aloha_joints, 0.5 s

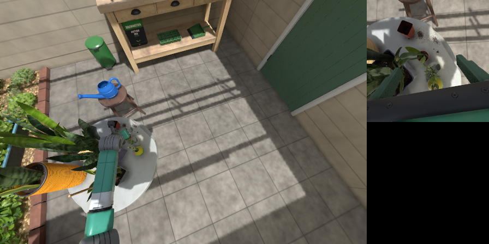R joints 83 -43 -89 85 -28 -58 150, 437 386 808, 43 29 -86, 56 -83 0, 110. Torso joints 321. Camera 256 3 1529, 36 2 -93, 5 -100 0
[1.449, -0.745, -1.548, 1.492, -0.490, -1.010, 2.624, 1.00, 0.321]

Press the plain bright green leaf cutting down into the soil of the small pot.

[1.471, -0.757, -1.558, 1.477, -0.503, -1.006, 2.628, 1.00, 0.321]
